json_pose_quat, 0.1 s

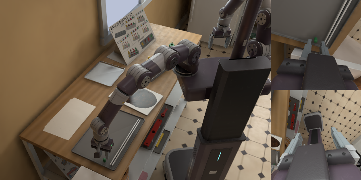R 333 -99 263, 0 0 -100, 0 -100 0, 94. L -234 637 58, 1 -1 -100, -41 -91 0, 28. Base. Camera -969 575 1165, 73 -9 -68, -12 -99 0
{"right": {"position": [0.333, -0.099, 0.263], "rotation": [0.001, 1.000, 0.000, 0.000], "gripper": 0.094}, "left": {"position": [-0.234, 0.637, 0.058], "rotation": [0.003, 0.977, -0.211, 0.005], "gripper": 0.028}, "base": [0.000, 0.000, 0.000]}

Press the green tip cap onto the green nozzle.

{"right": {"position": [0.333, -0.100, 0.262]}, "left": {"position": [-0.237, 0.638, 0.056], "rotation": [0.000, 0.978, -0.211, 0.000]}}
